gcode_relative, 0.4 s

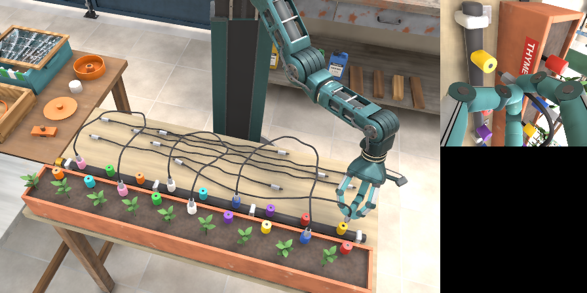R 628 263 119, 65 -32 -69, 49 -53 70, 0, tips 0 2 142, 10 6 150, -10 6 150. Base. Camera 1106 -78 982, -63 0 -78, 0 100 0

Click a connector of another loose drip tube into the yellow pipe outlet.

G91 G1 X0.0 Y0.2 Z-3.2 A0.0 B0.0 C0.0 S46.6
